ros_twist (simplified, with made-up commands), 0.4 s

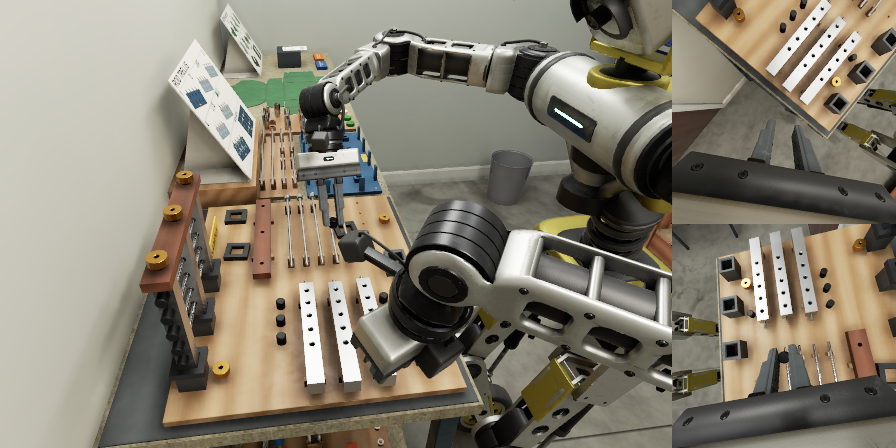R 466 -64 978, -4 50 -87, 100 6 -1, 14. L 441 288 1020, 10 -28 -95, -89 -45 4, 24. Base. Camera 538 584 1419, -10 -82 -57, -99 12 -1

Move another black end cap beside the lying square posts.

right_twist: {linear: {x: 0.098, y: 0.207, z: -0.036}, angular: {x: -0.01, y: 0.00, z: -0.54}}
right_gripper: {position: 0.000}
left_twist: {linear: {x: 0.000, y: 0.000, z: 0.000}, angular: {x: 0.00, y: 0.00, z: 0.00}}
left_gripper: {position: 0.024}
cmd_vel: {linear: {x: 0.000, y: 0.000}, angular: {z: 0.000}}
